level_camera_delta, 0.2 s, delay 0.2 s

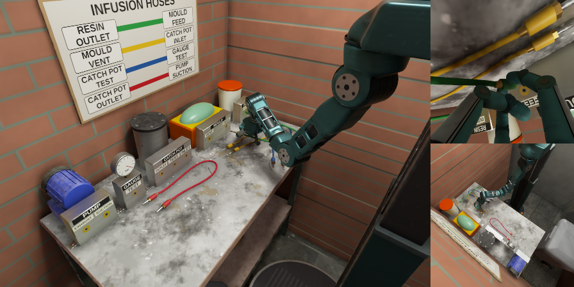R 129 662 1023, -38 78 49, -82 -53 20, 25, tips 0 30 106, 14 8 150, -15 9 150. Base. Camera 705, 0 57 82, 100 0 0

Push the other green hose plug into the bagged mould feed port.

R482509513502521496485t500500500i488493493m513493492 B500500500
